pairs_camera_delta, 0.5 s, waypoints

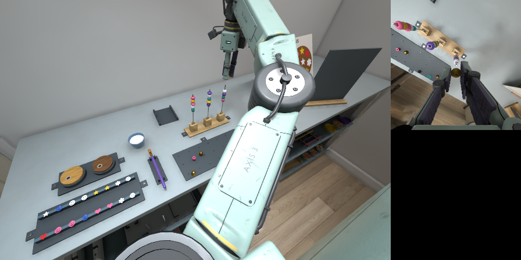R 123 -220 616, 0 71 71, 45 -63 63, 17. Base. Head -28 45. Camera 524, 0 -71 -71

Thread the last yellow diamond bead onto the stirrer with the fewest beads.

position x=+0 y=+19 z=+20 grip=-6 | base forward=+0 left=+0 turn_left=+0.0
